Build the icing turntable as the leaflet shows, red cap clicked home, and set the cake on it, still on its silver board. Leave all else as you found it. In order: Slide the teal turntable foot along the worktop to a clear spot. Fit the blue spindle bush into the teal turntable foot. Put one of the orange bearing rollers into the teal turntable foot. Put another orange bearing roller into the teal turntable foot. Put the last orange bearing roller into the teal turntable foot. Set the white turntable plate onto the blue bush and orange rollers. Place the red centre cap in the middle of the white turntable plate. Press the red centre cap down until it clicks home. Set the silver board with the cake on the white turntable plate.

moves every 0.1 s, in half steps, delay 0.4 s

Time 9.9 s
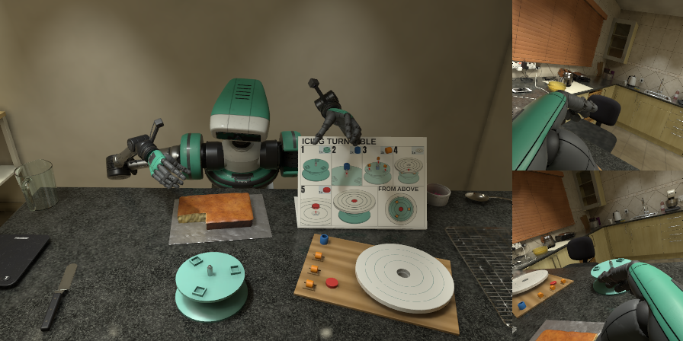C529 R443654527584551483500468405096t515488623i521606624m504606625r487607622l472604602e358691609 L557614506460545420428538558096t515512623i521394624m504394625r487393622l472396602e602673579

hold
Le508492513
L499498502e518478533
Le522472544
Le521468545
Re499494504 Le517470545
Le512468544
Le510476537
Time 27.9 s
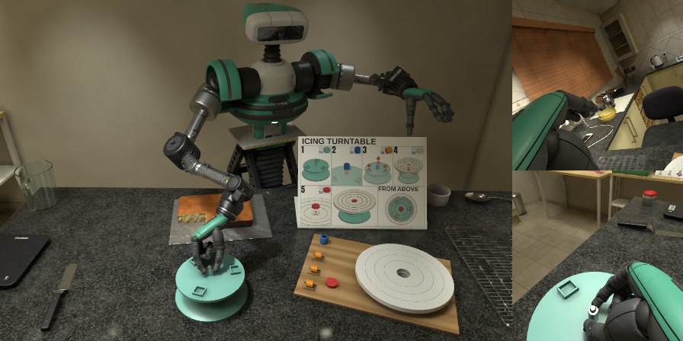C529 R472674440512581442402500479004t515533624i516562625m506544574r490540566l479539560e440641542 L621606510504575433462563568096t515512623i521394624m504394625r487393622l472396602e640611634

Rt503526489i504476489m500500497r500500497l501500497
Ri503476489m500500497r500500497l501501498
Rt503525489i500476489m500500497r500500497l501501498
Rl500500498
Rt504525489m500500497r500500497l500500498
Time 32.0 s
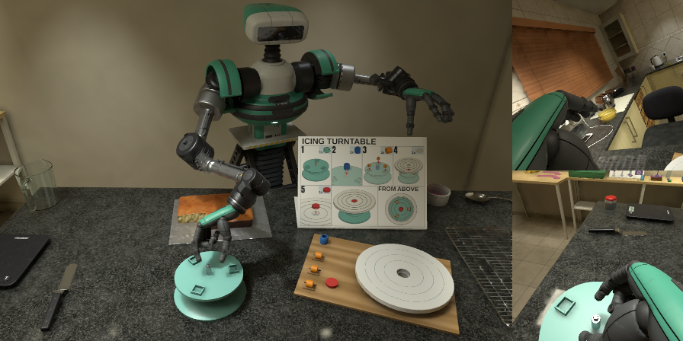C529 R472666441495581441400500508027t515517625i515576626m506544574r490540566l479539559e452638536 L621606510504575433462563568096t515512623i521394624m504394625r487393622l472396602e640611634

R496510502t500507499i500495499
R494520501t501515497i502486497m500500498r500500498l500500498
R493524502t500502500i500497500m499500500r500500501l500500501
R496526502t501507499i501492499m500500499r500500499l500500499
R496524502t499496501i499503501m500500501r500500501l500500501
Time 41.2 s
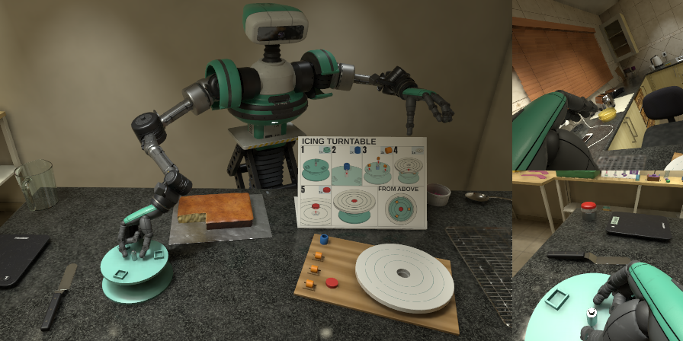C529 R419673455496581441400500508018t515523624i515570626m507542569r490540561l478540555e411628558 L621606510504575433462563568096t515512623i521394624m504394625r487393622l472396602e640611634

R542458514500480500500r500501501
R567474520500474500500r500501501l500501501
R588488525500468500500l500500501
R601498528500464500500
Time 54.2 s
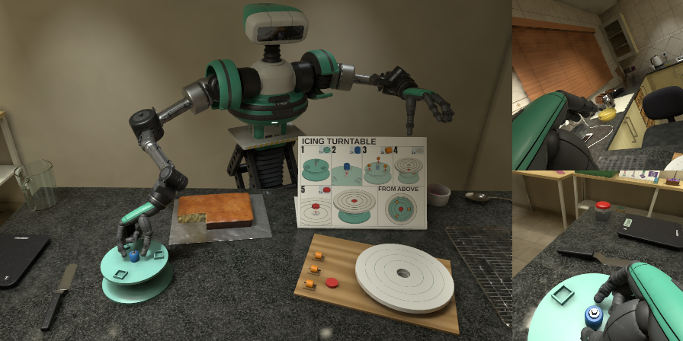C529 R420672454503583445400500496021t515522624i515572625m507543571r490541563l479539557e409625559 L621606510504574433462563568096t515512623i521394624m504394625r487393622l472396602e640611634

R541460505511466508500
R562474506516456512500
R583490509518446516500
R596500508519440519500
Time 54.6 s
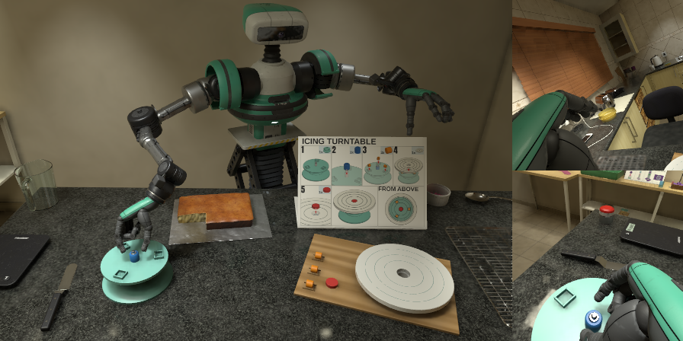C529 R421665454506585448401499486026t515518624i515575625m507544574r490541565l478539559e407621560 L621606510504574433462563568096t515512623i521394624m504394625r487393622l472396602e640611634

R600504509520438520500
R600504509520440520500
R602504510520440520500e524522478
R602504510520440520500
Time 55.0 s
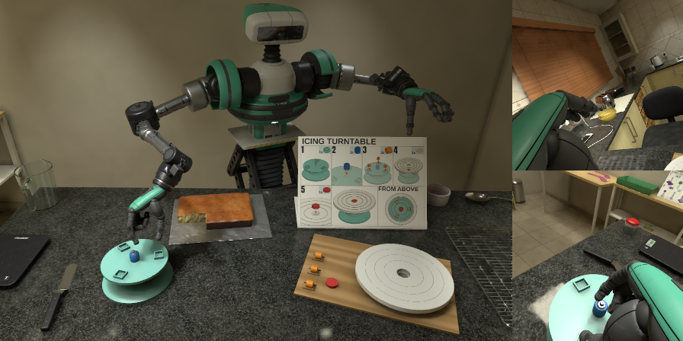C529 R435662456512591460410493457026t515518624i515575625m507543574r490541566l479539559e407620560 L621606510504575433462563568096t515512623i521394624m504394625r487393622l472396602e640611634

R602504510520438520500
R602506510519438519500
R602504510519440519500
R603506512515440521500
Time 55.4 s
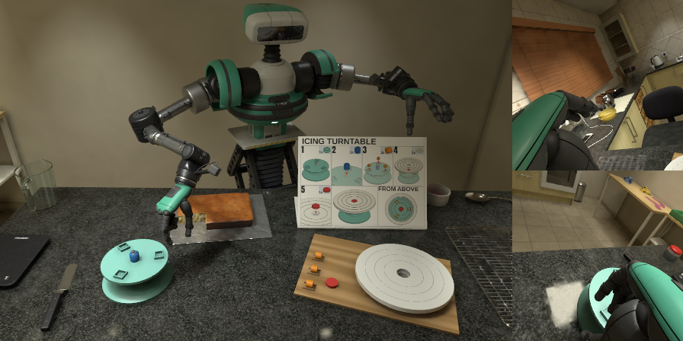C529 R455663459511597479437490423026t515518624i515575625m507543574r490541566l479539559e412625555 L621606510504575433462563568096t515512623i521394624m504394625r487393622l472396602e640611634

R605510513508440523500
R605514516499438524500
R606518518492438524500
R607520520488438523500e536512482
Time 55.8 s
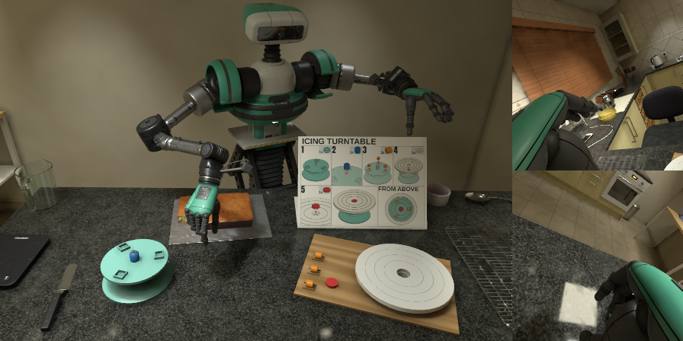C529 R478664462501600496482496402026t515518624i515575625m507543574r490541566l479539559e422630548 L621606510504575433462563568096t515512623i521394624m504394625r487393622l472396602e640611634

R607522520486438522500
R607520520485438521500
R607522520485440521500
R606522521483440523500
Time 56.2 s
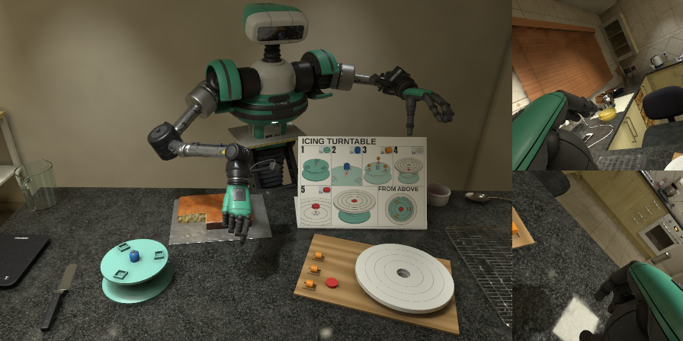C529 R499668465486598490525494403026t515518624i515575625m507543574r490541566l479539559e431634543 L621606510504575433462563568096t515512623i521394624m504394625r487393622l472396602e640611634

R605522520485438524500
R602522520486440522500
R596524518487442520500
R581528515487450518500
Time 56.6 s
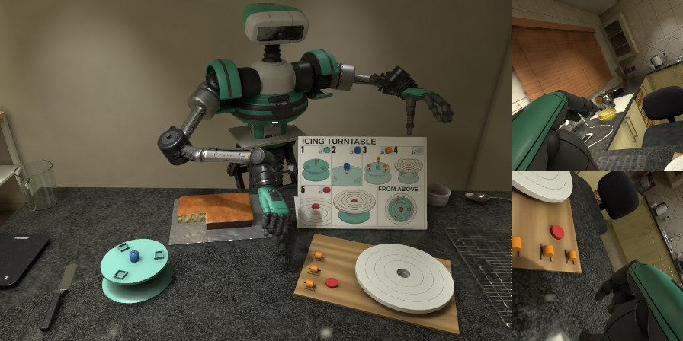C529 R518671468479594474560491420026t515518624i515575625m507543574r490541566l479539559e440637540 L621606510504575433462563568096t515512623i521394624m504394625r487393622l472396602e640611634

R559530511490460513500
R536530509494474508500
R515522503496486502500
R504514501
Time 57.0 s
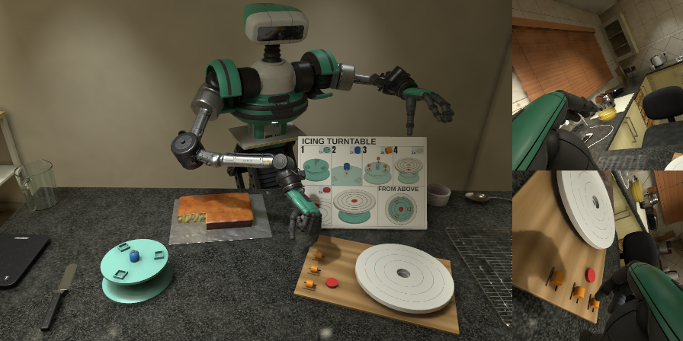C529 R540676471479586454590498456026t515518624i515575625m507543574r490541566l479539559e451639537 L622606510504575433462563568096t515512623i521394624m504394625r487393622l472396602e640611634

R498506499
R499502502500500500500
hold
hold
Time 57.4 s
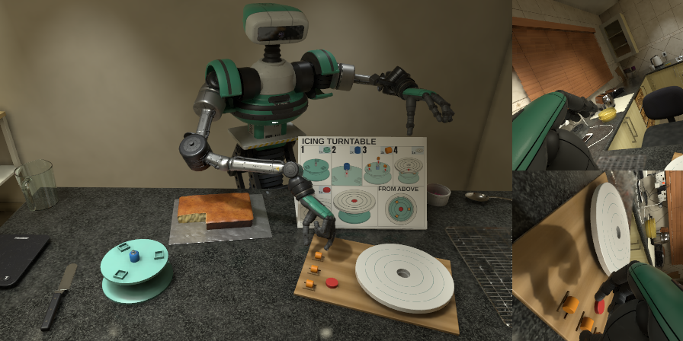C529 R545681472482584448595500467026t515518624i515575625m507543574r490541566l479539559e453640537 L621606510504575433462563568096t515512623i521394624m504394625r487393622l472396602e640611634

R503504500t500503500i500497500
R507510498500502500500t500505500i500495500
R510518497i500495500e514500498
R510520497500502500500t500505499i500495499m500500499r500500499
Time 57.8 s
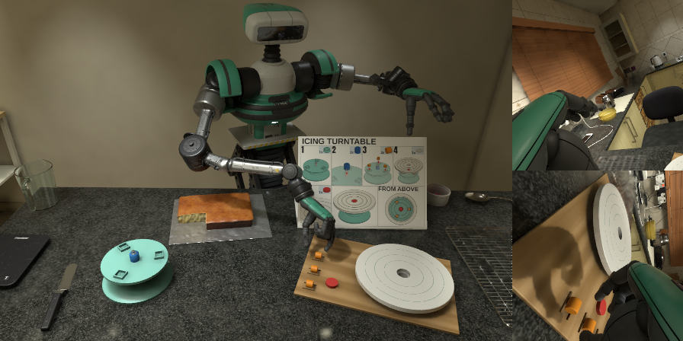C529 R545682472482584448595500467026t515518624i515575625m507543574r490541566l479539559e453640537 L621606510504575433462563568096t515512623i521394624m504394625r487393622l472396602e640611634

R506522499t500501500i500499500m499500500r500499500
R503522502t500502500i500497500
R500518500t501507499i501491498m500500498r500500498l500500498
R500512500t500502500i500496500m500500501r500501500l500500501
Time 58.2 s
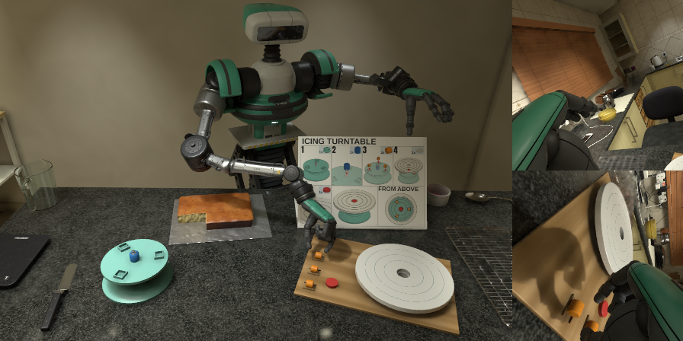C529 R546684472482584449594500466019t515523624i515571625m507543574r490541566l479539559e455640537 L621606510504575433462563568096t515512623i521394624m504394625r487393622l472396602e640611634

Ri500499500m500500501l500500501
R500502500t500506499i500494499m500500499r500500499l500500499
Rt500498500i500501500m500501500r500499500l501500500
Rt500503500i500496500
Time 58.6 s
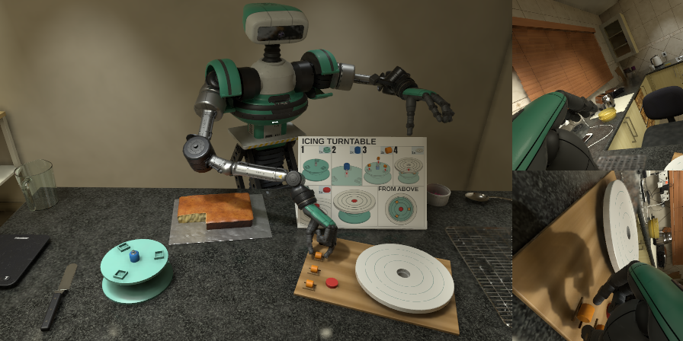C529 R547688472482584449594500466011t515528623i516564624m506543573r490540565l479539558e456642538 L621606510504575433462563568096t515512623i521394624m504394625r487393622l472396602e640611634

Rt500509498i501491498m500500498r500500498l500500498
Rt501518495i502483494m500500497r500500497l500500497
Rt502517495i503484494m500500497r500500497
Ri503484494m500500497r500500497l501501498
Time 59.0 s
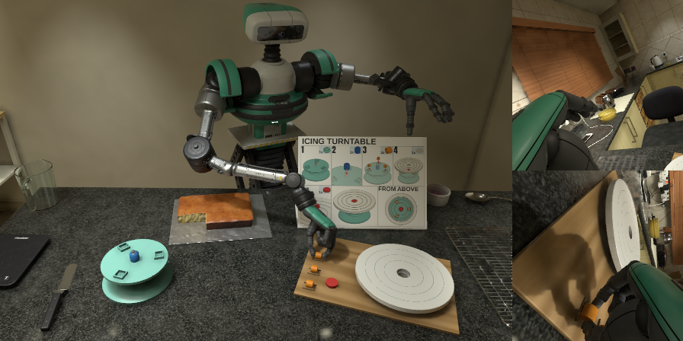C529 R547689472482584449594500466010t515529623i516563625m506544573r490540565l479539559e456642538 L621606510504575433462563568096t515512623i521394624m504394625r487393622l472396602e640611634

Rt502516495m500500497r500500497l501501498
Rm500500497l501501498
Rm500500497r500500497l500500498
hold
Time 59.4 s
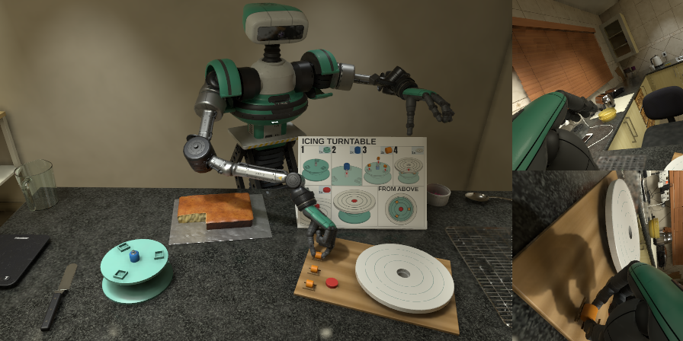C529 R547689472482584449594500466005t515532623i516559624m506544570r490540563l479539556e456642538 L621606510504575433462563568096t515512623i521394624m504394625r487393622l472396602e640611634

Rt502516495m500500497r500501497l500500498
R500490500
R499480502500502500500
R494462501m500501498r500501499l500501499
R486450499500504500500
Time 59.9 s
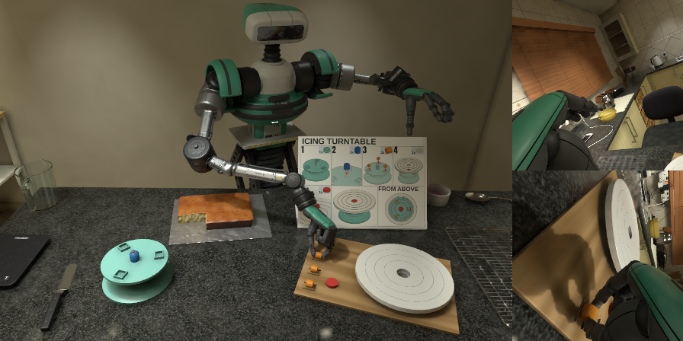C529 R547689472482584449594500466005t515532623i516560624m506544565r490540558l479540552e456642538 L621606510504575433462563568096t515512623i521394624m504394625r487393622l472396602e640611634

R465446497500506500500
R442454497502508501500r499502499
R415464497499508502500
R398472497499510502500
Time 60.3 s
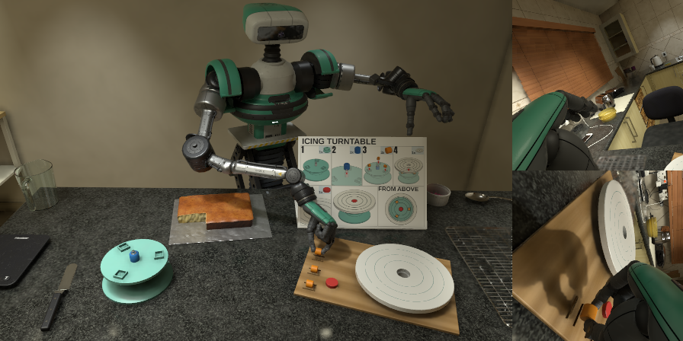C529 R546682472481584449594500465005t515532623i516560624m506545563r490541557l478541551e455640537 L622606510504575433462563568096t515512623i521394624m504394625r487393622l472396602e640611634

R389478495500512500500
R388478494500512500500
R388478494502510501500e416458530
R389478495500510503500e419452532
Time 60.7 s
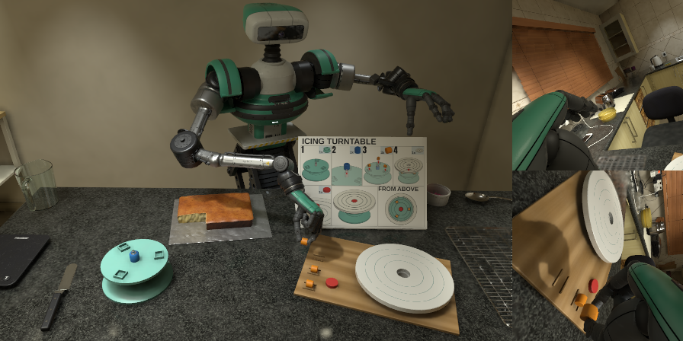C529 R531674471478583449591500460005t515532623i516560624m506545563r490543556l478541551e442636539 L622606510504575433462563568096t515512623i521394624m504394625r487393622l472396602e640611634

R389478495500512500500
R388480497500512500500
R388478494500512500500
R388480494500512503500
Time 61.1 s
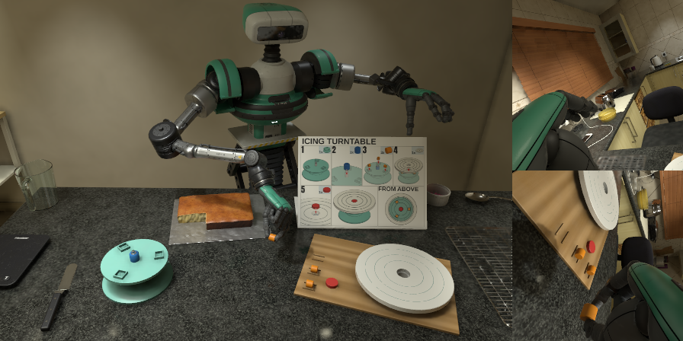C529 R505669470473583451588500452005t515532623i516560624m506545563r490543556l478541551e425628545 L621606510504574433462563568096t515512623i521394624m504394625r487393622l472396602e640611634

R386484496500512503500t503516495
R386488496500512500500
R386492496500510500500
R386496496500510500500
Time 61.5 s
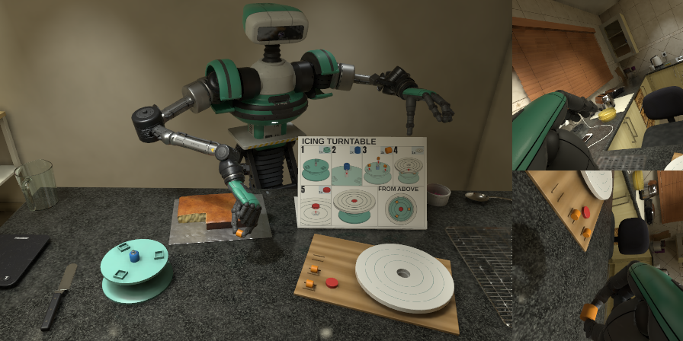C529 R485666469470583453584500446005t515532623i516560624m506545563r490543556l478541551e411618554 L621606510504574433462563568096t515512623i521394624m504394625r487393622l472396602e640611634

R386498496500512503500
R386498496499512502500
R388498494500512500500
R385498494500512500500
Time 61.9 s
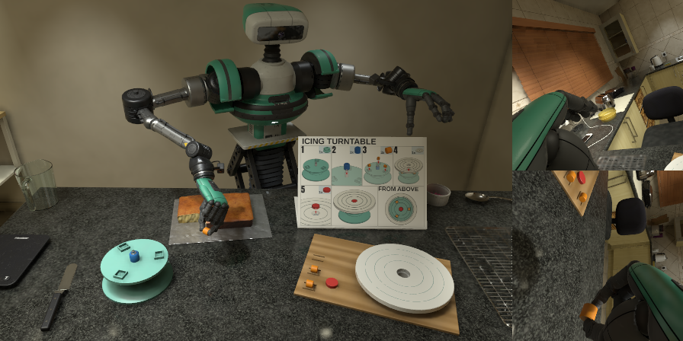C529 R459664468466583455579500439005t516532623i516560624m506545563r490543556l478541551e402605564 L621606510504574433462563568096t515512623i521394624m504394625r487393622l472396602e640611634

R385498494500510500500
R386500496499510502500e495474524
R392502495499510502500e496482519
R404504496500510500500
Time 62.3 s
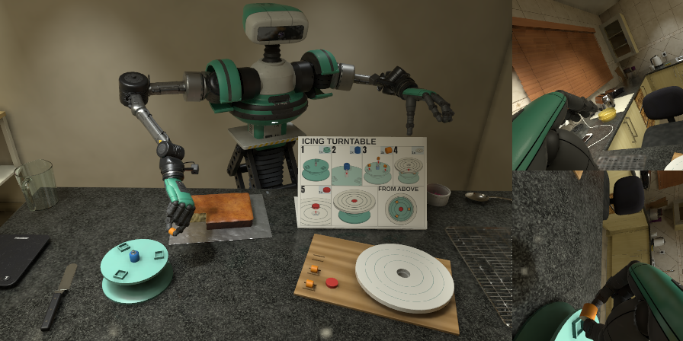C529 R435663467462582458574500433005t516532623i516560624m506545563r490543556l478541551e399595572 L621606510504574433462563568096t515512623i521394624m504394625r487393622l472396602e640611634

R422512497502508501500
R447520498502506501500
R473520500
R490516500499502502500
